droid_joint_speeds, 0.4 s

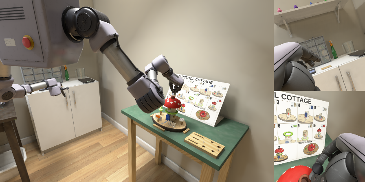R joints -3 39 115 3 -93 90, 439 -515 228, 23 5 -97, 24 -97 1, 1, tips 15 36 124, 22 59 125, 5 45 63, -12 42 56, -28 40 51. L joints -10 24 100 127 44 -81, 500 453 108, 65 29 -70, -39 -66 -64, 96, tips 15 12 123, 26 -105 124, 5 -106 125, -16 -106 122, -40 -102 103. Torso joints 640. Base. Camera -464 -554 528, 90 29 -33, 31 -95 1

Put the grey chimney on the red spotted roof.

[0.07, -0.14, -0.04, -0.10, 0.00, -0.11, 1.00, 0.000, 0.000, 0.000, 0.000, 0.000, 0.000, 0.000, 0.000, 0.000, 0.000, 0.000, 0.000, 0.000, 0.000, 0.000, 0.00, 0.00, 0.00, 0.00, 0.00, 0.00, 0.00, 0.000, 0.000, 0.000, 0.000, 0.000, 0.000, 0.000, 0.000, 0.000, 0.000, 0.000, 0.000, 0.000, 0.000, 0.000, 0.000, 0.000, 0.000, 0.000]
